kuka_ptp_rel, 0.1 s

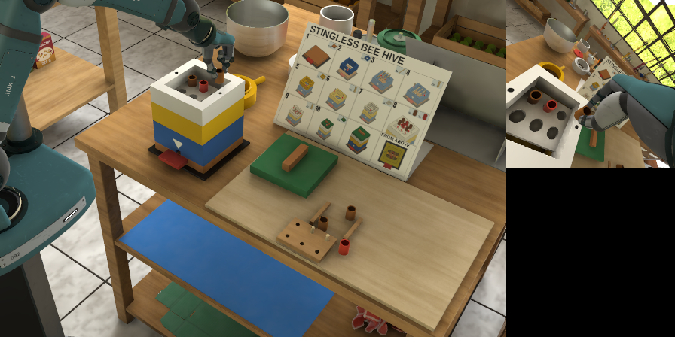R joints -81 24 98 17 0, 142 613 264, 1 5 -100, 15 99 6, 9, tips 15 29 125, 15 61 126, 6 45 63. Torso joints 708. Base. Camera 904 -393 1053, -41 63 -66, 82 57 4

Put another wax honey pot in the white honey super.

PTP_REL {A1 -0.43, A2 0.80, A3 0.15, A4 -1.00, A5 0.13}
GRIP(0.0)
